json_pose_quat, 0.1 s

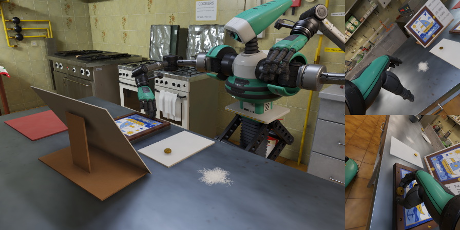R 514 -200 49, 0 2 -100, 22 98 2, 34, tips 15 23 124, 24 71 125, 7 72 125, -10 41 65, -22 40 59. L 379 365 307, 16 0 -99, -99 0 -16, 96, tips 15 12 123, 21 -106 124, 4 -106 125, -13 -107 122, -28 -104 102. Base. Camera 1090 847 468, -53 -78 -34, -83 56 -1
{"right": {"position": [0.514, -0.200, 0.049], "rotation": [0.001, 0.109, 0.994, 0.009], "gripper": 0.034, "thumb": [0.015, 0.023, 0.124], "index": [0.024, 0.071, 0.125], "middle": [0.007, 0.072, 0.125], "ring": [-0.010, 0.041, 0.065], "little": [-0.022, 0.040, 0.059]}, "left": {"position": [0.379, 0.365, 0.307], "rotation": [0.057, -0.706, 0.703, -0.055], "gripper": 0.096, "thumb": [0.015, 0.012, 0.123], "index": [0.021, -0.106, 0.124], "middle": [0.004, -0.106, 0.125], "ring": [-0.013, -0.107, 0.122], "little": [-0.028, -0.104, 0.102]}, "base": [0.000, 0.000, 0.000]}

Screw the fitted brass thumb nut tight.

{"right": {"position": [0.515, -0.199, 0.048], "rotation": [-0.002, -0.143, 0.990, 0.009], "thumb": [0.014, 0.022, 0.124], "index": [0.023, 0.071, 0.125], "little": [-0.021, 0.040, 0.059]}, "left": {"position": [0.379, 0.366, 0.307]}}
